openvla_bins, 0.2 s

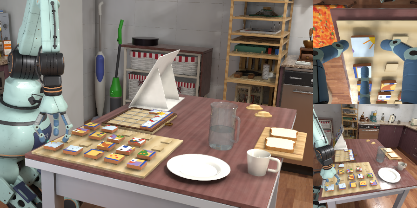R -350 111 1356, -3 96 27, 80 -14 59, 67, tips 0 -42 147, 36 20 146, -36 21 147. Base. Camera 527, 4 -96 -26

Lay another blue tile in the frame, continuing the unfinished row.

127 128 128 128 128 128 119 128 128 128 128 128 128 128 128 128 128 128 128
